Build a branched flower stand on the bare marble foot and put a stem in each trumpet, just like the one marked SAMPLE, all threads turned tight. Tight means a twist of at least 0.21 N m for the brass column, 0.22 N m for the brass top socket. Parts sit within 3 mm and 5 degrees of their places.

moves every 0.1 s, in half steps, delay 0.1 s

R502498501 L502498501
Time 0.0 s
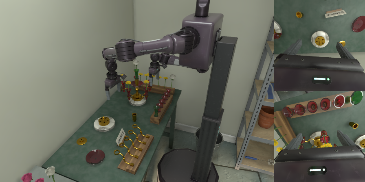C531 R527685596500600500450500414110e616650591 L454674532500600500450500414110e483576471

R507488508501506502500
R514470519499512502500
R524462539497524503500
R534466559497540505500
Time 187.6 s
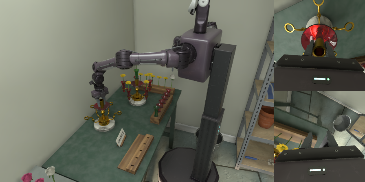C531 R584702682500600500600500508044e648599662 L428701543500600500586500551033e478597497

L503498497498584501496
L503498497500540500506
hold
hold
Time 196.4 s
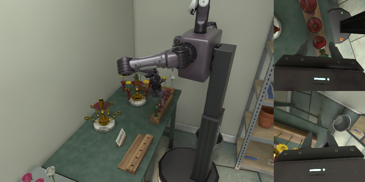C531 R584702682500600500600500508044e647599663 L534712564518597518571500429063e479609501

L500534496
L500538496
L499534496
L500520496
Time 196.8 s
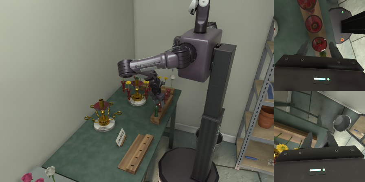C531 R584702682500600500600500508044e647599663 L534720564518597518571500429063e480614502

hold
hold
L501498497500500500481
hold
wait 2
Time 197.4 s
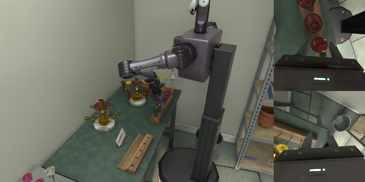C531 R584702682500600500600500508044e647599662 L534721564518597518571500429063e480614503

hold
hold
L499496498
L499478498
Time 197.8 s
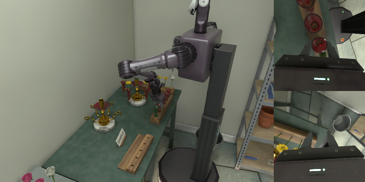C531 R584702682500600500600500508044e647599663 L534721564518597518571500429047e480614503

L501458497e494474496
L501448497e492464495
L499444498
L495438498499498498500
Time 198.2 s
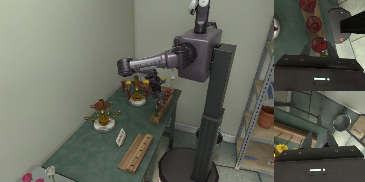C531 R584702682500600500600500508044e648600662 L534713564518597518571500429046e479610502

L489434493499496498500
L478422491500492500500
L465414487500488500500
L442428481500480500500
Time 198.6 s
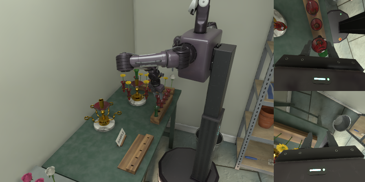C531 R584702683500600500600500508044e648599662 L530696563517597519574500433046e479598492

L421446476500472500500
L409460474500468500500
L402468473500468500500e525482429
L402472473500468500500
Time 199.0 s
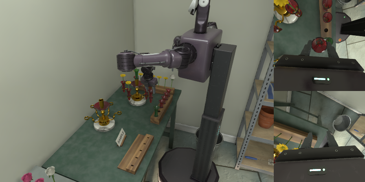C531 R584702682500600500600500508044e647599662 L512684558513597522587500450046e484592474

L402472473501466502500
L404472472501466502500
L403472470500468500500
L404470472500468500500
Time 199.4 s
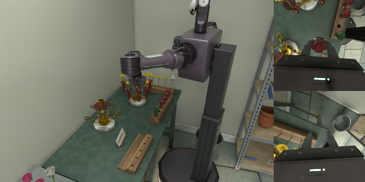C531 R584702682500600500600500508044e647599663 L490678552507597525597500474046e489592462

L404470472500466500500
L402470473500466500500
L401470471499466503500
L403472470499466503500e498486507
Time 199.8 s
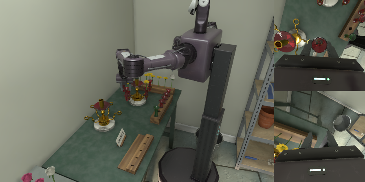C531 R584702682500600500600500508044e647599663 L471672547502597526600499496046e491592459

L404470472500468500500
L404470472500468500500
L406472471501466502500
L403472470499466503500
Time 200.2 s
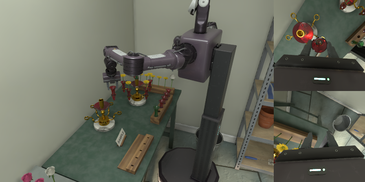C531 R584702682500600500600500508044e648600662 L446666540494597525597499525046e490589461

L403478470499466503500
L407502473501468502500
L411528474500470500500
L417550473500472500500
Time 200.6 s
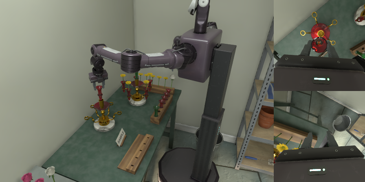C531 R584702682500600500600500508044e648600662 L425664534488597523587500549046e486589469

L425564477499474503500
L431568477499474503500
L437566479501476502500
L454558485501484502500
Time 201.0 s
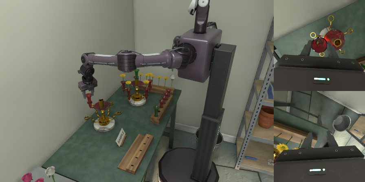C531 R584702682500600500600500508044e648600662 L407678529484597519575500566046e481594480

L475548490499492503500
L490540495499496503500
L499534496500498500500
L502518499
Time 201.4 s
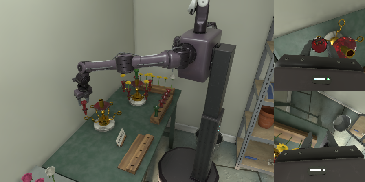C531 R584702682500600500600500508044e648600662 L401688527482597518571500570046e480599485

hold
L502498499501500502500
hold
hold
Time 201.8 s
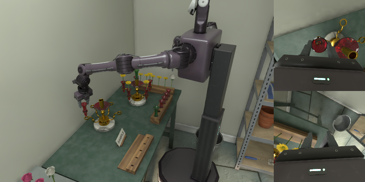C531 R584702682500600500600500508044e648600662 L401690528482597518571500570046e480600485

hold
hold
L504498499
L506498498
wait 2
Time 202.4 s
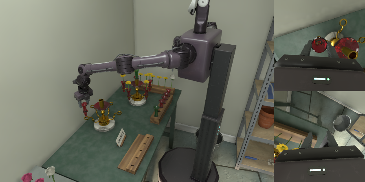C531 R584702682500600500600500508044e648600662 L402690527482597518571500571046e480600485

hold
L504510499
L504524500
L506532500
L504534499
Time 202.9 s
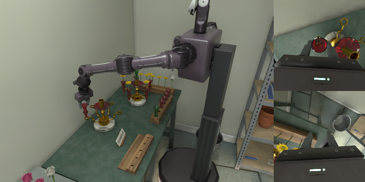C531 R584702682500600500600500508044e648600662 L402694528482597518571500570046e480602486

L503536497
L504536499
L504530499
L502520499
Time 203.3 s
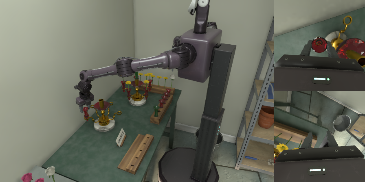C531 R584702682500600500600500508044e648600662 L402702528482597518571500570046e480606488

L503508497
L504500499
hold
hold
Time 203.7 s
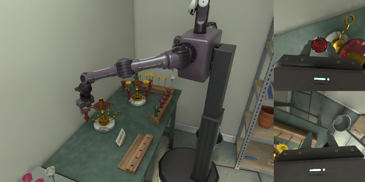C531 R584702682500600500600500508044e648600662 L402704528482597518571500570046e480607489

L504500499500500500514
hold
hold
hold
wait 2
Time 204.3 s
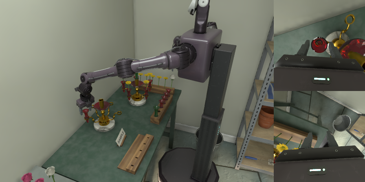C531 R584702682500600500600500508044e648600662 L402704528482597518571500570060e480607488

L501494497
L503476497
L506454500
L524440506500504500503e504460475
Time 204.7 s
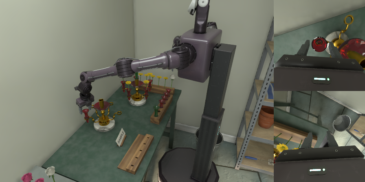C531 R584702682500600500600500508044e648600662 L402699528481597518571500570060e480604486

L544436514499510498500
L563436521497512499500
L578440526497516499500
L590460530499520498500
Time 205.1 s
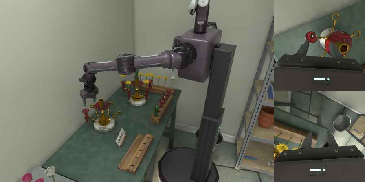C531 R584702682500600500600500508044e648600662 L415686532483597519577501563063e483595475

L598484534499520498500
L599498536499520498500
L599504536499522498500
L601510535499522498500
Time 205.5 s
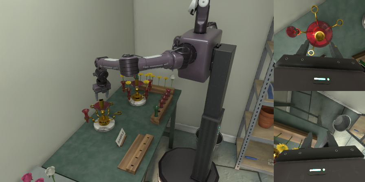C531 R584702682500600500600500508044e648600662 L437684540487597520587501550063e486595467

L601514535499522498500
L600518533499522498500e498498505
L598520534499522498500
L597520536499522498500
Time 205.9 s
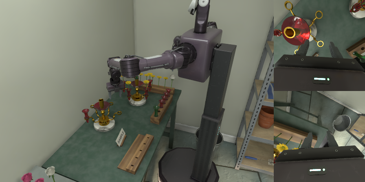C531 R584702682500600500600500508044e648599662 L456687547491597521593501537063e487595466

L598520534499520498500
L598520534502520499500
L598520534502522499500
L600520533502522499500
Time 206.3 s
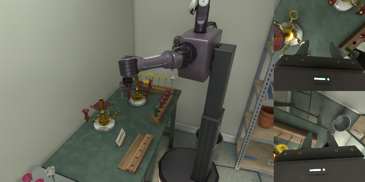C531 R584702682500600500600500508044e647599663 L478692555495597522598500521063e485597470

L598518534502520499500e480506548
L598520534502522499500
L596520534502522499500
L598520534502520499500
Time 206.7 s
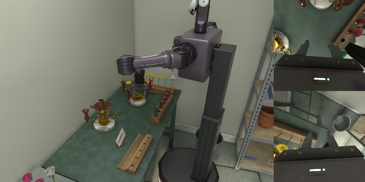C531 R584702682500600500600500508044e647599662 L502698565499597524600500502063e480600484

L598518534502520499500
L597518532502522499500
L597520532502522499500e497522589
L597520532502520499500
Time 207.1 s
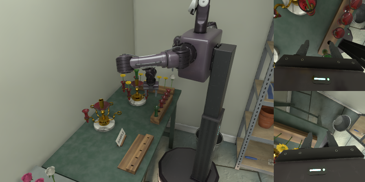C531 R584702682500600500600500508044e648599662 L524702573504597524599500486063e479605502

L590520530502520499500
L568526522502516499500
L543532512502510499500
L520532503
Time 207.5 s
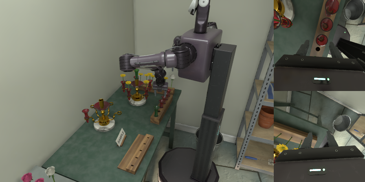C531 R585702683500600500600500508044e648600662 L539707578506597524597500475063e481610515

L508530499
L504518499
hold
hold
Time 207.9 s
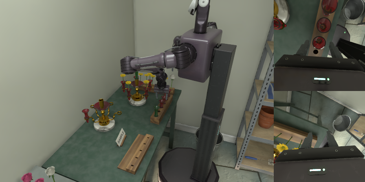C531 R584702682500600500600500508044e648600662 L541713578507597525597500474063e482615518

hold
L499500496
L499500496
L499508496
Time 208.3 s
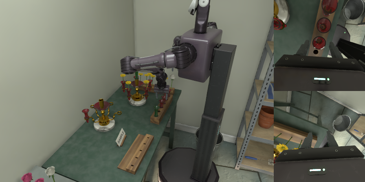C531 R584702682500600500600500508044e648600662 L540713578507597525597500474063e482615518

L501524497
L501536497
L502536495
L500526496
